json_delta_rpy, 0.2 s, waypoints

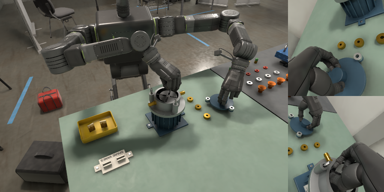R 474 132 950, 5 6 -100, 63 77 8, 2, tips 15 37 123, 16 64 124, 7 43 71, -10 40 64, -21 39 58. L 471 386 844, 0 0 -100, -73 68 0, 28, tips 15 -25 124, 24 -68 125, 6 -68 125, -10 -43 56, -22 -42 51. Base. Camera 1037 -51 1417, -76 10 -65, 17 98 -5

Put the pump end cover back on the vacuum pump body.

{"right": {"position": {"x": -0.8, "y": -0.2, "z": 8.9}, "rotation": {"roll": 0.0, "pitch": -0.1, "yaw": 0.0}, "grip": 0.00, "thumb": {"thumb_x": 0.2, "thumb_y": 2.3, "thumb_z": -0.6}, "index": {"index_x": 0.3, "index_y": -2.6, "index_z": -0.4}, "middle": {"middle_x": 0.0, "middle_y": 0.0, "middle_z": -2.9}, "ring": {"ring_x": 0.0, "ring_y": 0.0, "ring_z": -2.9}, "little": {"little_x": 0.7, "little_y": 0.5, "little_z": -1.6}}, "left": {"position": {"x": -0.4, "y": -0.1, "z": 1.3}, "rotation": {"roll": 0.1, "pitch": 0.0, "yaw": 0.0}, "grip": 0.13, "thumb": {"thumb_x": 1.6, "thumb_y": -23.0, "thumb_z": -7.0}, "index": {"index_x": -2.1, "index_y": 13.8, "index_z": -4.5}, "middle": {"middle_x": -0.2, "middle_y": 9.4, "middle_z": -3.6}, "ring": {"ring_x": -0.1, "ring_y": -0.3, "ring_z": -0.2}, "little": {"little_x": 0.4, "little_y": 0.0, "little_z": 0.0}}, "base": {"forward": 0.1, "left": 0.1, "turn_left": 0.0}}
